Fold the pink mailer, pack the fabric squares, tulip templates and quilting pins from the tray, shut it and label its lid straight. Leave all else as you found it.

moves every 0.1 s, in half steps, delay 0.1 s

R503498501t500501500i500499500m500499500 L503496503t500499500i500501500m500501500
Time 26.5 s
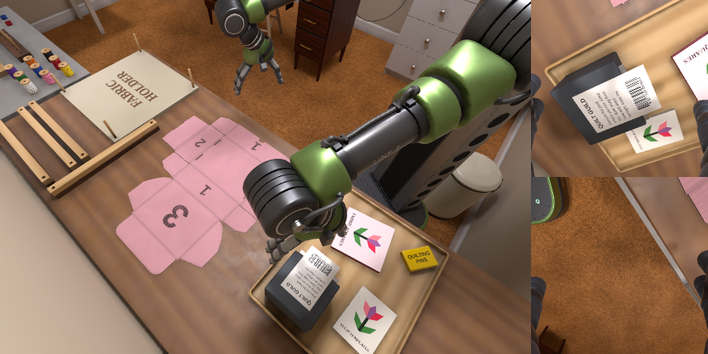C558 R499648434500600500405500470126t500425646i512574647m488574647e560560453 L525631296500600500595500530126t500575645i512426647m488426647e580543329

R492496497494496505500t500509500i500491500m500491500 L501498502505506506500t500491500i500509500m500509500
R477492493481488511500t500512500i500488500m500488500 L493502499512514517500t500488500i500512500m500512500
R471486489470478516500t500511499i500489499m500489499 L492502501520524524500t500489500i500511500m500511500
R474478490464472517500t500510499i500490499m500490499 L494500507528530527500t500489500i500511500m500511500
R486472493464468517500t500511500i500489500m500489500 L499496512528532529500t500489500i500511500m500511500
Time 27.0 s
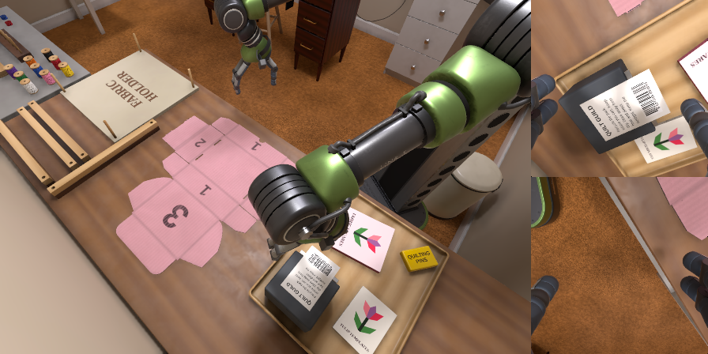C558 R495646432495599490407492464105t500438646i512560647m488560647e561561454 L524631296492599507597506523106t500562646i512439647m488439647e582545329

R500468496464468517500t500512500i500488500m500488500 L500494515528534529500t500489500i500511500m500511500
R509466496466466518500t500512500i500488500m500488500 L499494518523534531500t500489500i500511500m500511500
R516466497467466519500t500512500i500488500m500488500 L496492520519534533500t500489500i500511500m500511500
R515466495469466523500t500512500i500488500m500488500 L496494520514534535500t500489500i500511500m500511500
R514468496470468527500t500512500i500488500m500488500 L494494520511534539500t500489500i500511500m500511500
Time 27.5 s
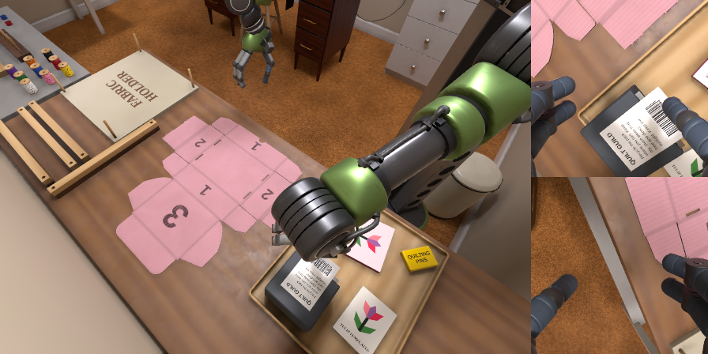C558 R495640430489593465420471448069t500456645i512543647m488543647e569567459 L522630300476593528597524503072t500545646i512456647m488456647e589551328

R507470492474468529500t500512500i500488500m500488500 L494494520505534540500t500489500i500512500m500512500
R503474492477468532500t500503500i500497500m500497500 L493494523501532541500i500507500m500507500
R500476489480468533500t500512497i500490498m500490498 L496494524498532540500t500492498i500506499m500506499
R497476488481466535500t500502500i500498500m500498500 L495494527495532542500t500496500i500504500m500504500
R496478486483464534500t500511498i500492499m500492499 L495492528492534541500t500493499i500506499m500506499
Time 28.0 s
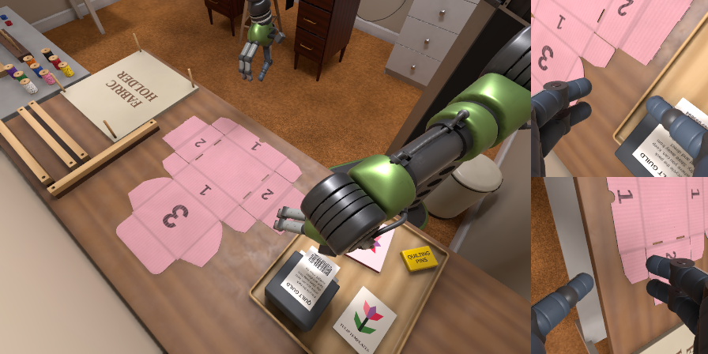C558 R496635428481582446441447439040t500471644i512529646m488529646e580571463 L520629304460584538585549482045t500531645i512469647m488469647e598559333

R493480485484464533500t500498501i500501501m500501501 L494492529491534539500t500485496i500512497m500512497
R493482484486462533500t500506499i500495499m500495499 L494492531491534537500t500497500i500503500m500503500
R490482483488462532500t500496502i500501501m500501501 L492494535490536535500t500505501i500498501m500498501
R486484480491460533500t500497501 L490496535488538536500t500508502
R486486478493460532500 L488498536487538534500
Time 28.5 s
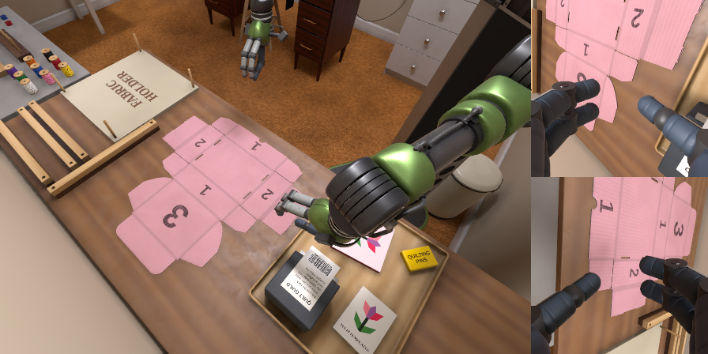C558 R494631425479572433471430434035t500474645i512526646m488526646e586573464 L518628310449574544563567461035t500526645i512474646m488474646e607566339

R486490478494460531500i500501500m500501500 L487498539486540533500
R483490477496460530500 L486500542487540530500
R480492476498460529500 L484498542486542528500
R480494474501458530500 L482500543486542526500
R477496473502458530500 L480500544484542527500
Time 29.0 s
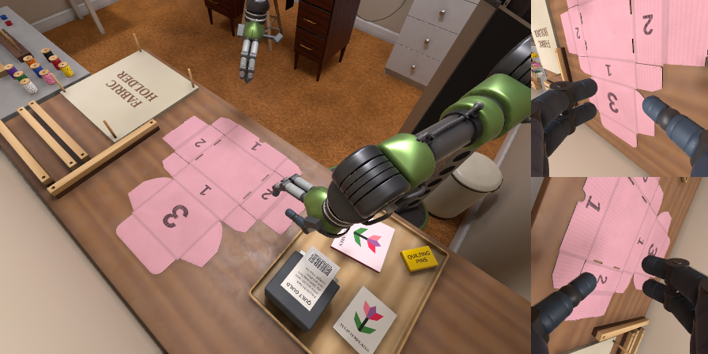C558 R490629420485565426505426433039t500471646i512527647m488527647e585573464 L515628318448567552534573441039t500529645i512473646m488473647e612569344

R476498471502458530500 L479502545483542525500
R475498470503458531500 L479504547483542525500
R473500470505460531500 L478504547482542523500
R479500477504468524500 L482502539485534520500
R487500486503480516500 L489500525
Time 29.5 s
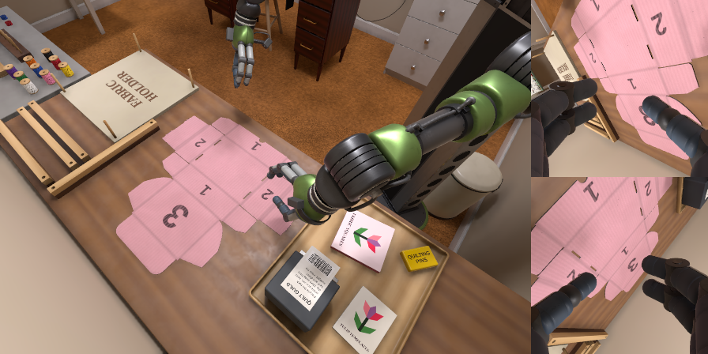C558 R485629414493565424539432438039t500471646i512527647m488527647e581572462 L510629327453565559503568427039t500529645i512473646m488473647e613570347

hold
L500498504499504503500
hold
R503498501500500500500
hold
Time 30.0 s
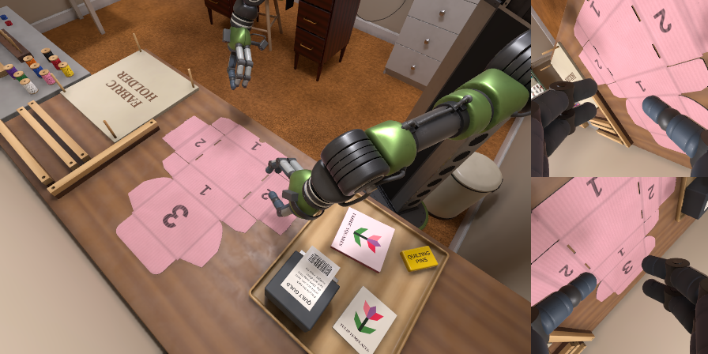C558 R484629412495565425546434440039t500471646i512527647m488527647e579571462 L509629329454565560495566425039t500529645i512473646m488473647e613570348

hold
hold
R503498501 L503498501
L505496502
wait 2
R503498501
hold
R503498501
B500499501
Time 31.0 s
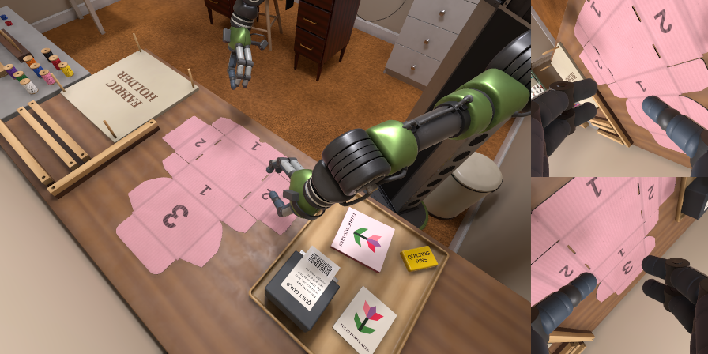C558 R484629412495565425546434440039t500471646i512527647m488527647e579571462 L510628329454565560495566425039t500529645i512473646m488473647e613570348

B502495504
B506487511
B512477519
L496500506 B516468528
B520461534
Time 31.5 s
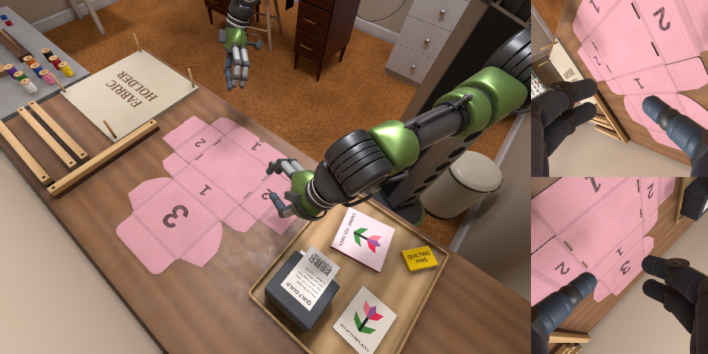C558 R481628410498566425548435442039t500471646i512527647m488527647e575571464 L509628328451565559498566425039t500529645i512473646m488473647e612570351

B524454540
B528448545
B530443550
B532440553
B533438555
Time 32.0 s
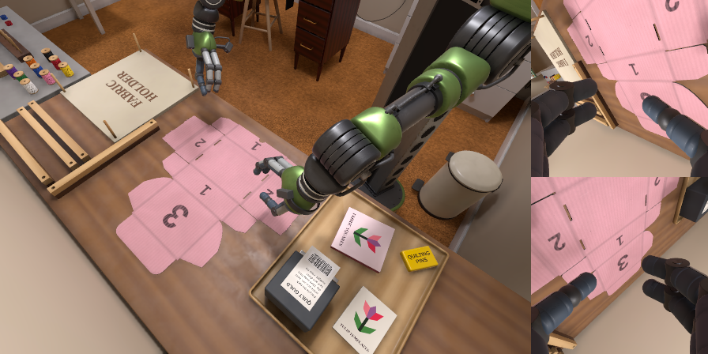C558 R462629405510565425557434450039t500471646i512527647m488527647e549571471 L503629328443565550510566425039t500529645i512473647m488473647e602570365

B534437556
B533437556
B533439554
B531442552
B529446548
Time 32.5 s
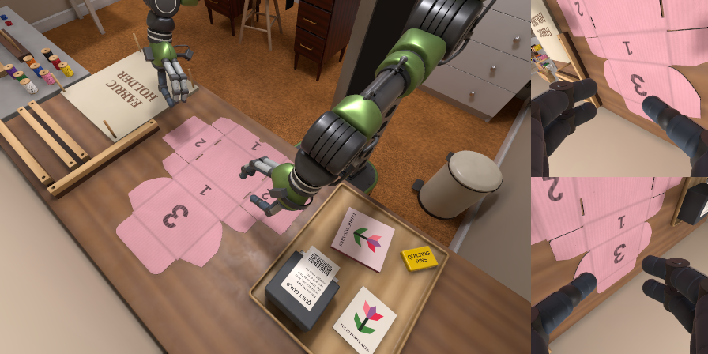C558 R441629393525565428565434463039t500471646i512527647m488527647e513571475 L497628326434565538524566429039t500529645i512473646m488473647e587570382

B525451543
B522457537
B518465531
B513473524
L506498499500500500500 B508482516
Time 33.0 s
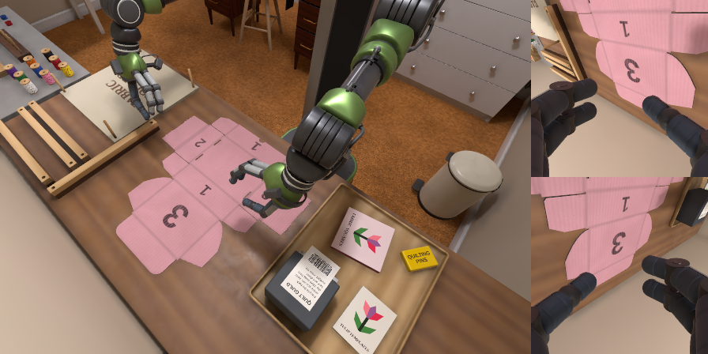C558 R428629383535565433570434472039t500471646i512527647m488527647e487571474 L492629324430565528534566433039t500529645i512473646m488473647e573570392

B504491508
hold
hold
hold
hold
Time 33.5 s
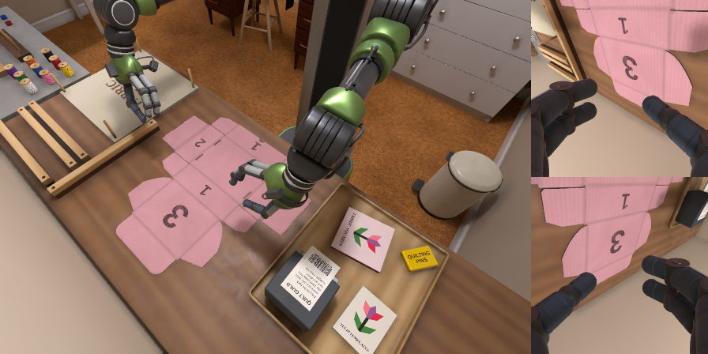C558 R427629381536565433571434474039t500471646i512527647m488527647e482571473 L493628324429565527536566434039t500529645i512473646m488473647e571570394

hold
hold
hold
hold
hold
